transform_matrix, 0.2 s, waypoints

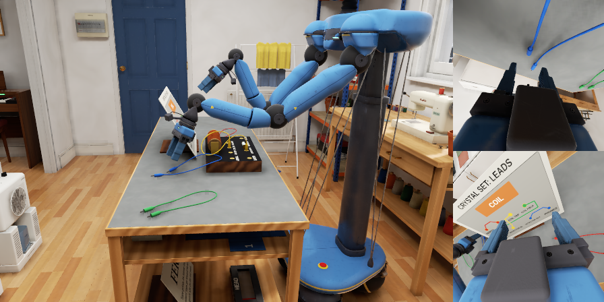R 645 -215 270, 71 0 -70, -27 -93 -27, 94. L 783 227 70, 44 17 -88, -36 93 0, 49. Base. Camera 701 1490 493, -10 -95 -31, -100 10 1
right matrix: 0.647 -0.267 0.714 0.645 -0.379 -0.925 -0.002 -0.215 0.662 -0.269 -0.700 0.270; gripper: 0.094
left matrix: -0.824 -0.361 0.436 0.783 -0.319 0.933 0.169 0.227 -0.468 0.000 -0.884 0.070; gripper: 0.049
base: 0.000 0.000 0.000

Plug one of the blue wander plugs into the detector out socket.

right matrix: 0.647 -0.267 0.714 0.645 -0.380 -0.925 -0.002 -0.215 0.662 -0.270 -0.700 0.270
left matrix: -0.822 -0.363 0.438 0.783 -0.322 0.932 0.168 0.227 -0.469 -0.003 -0.883 0.068
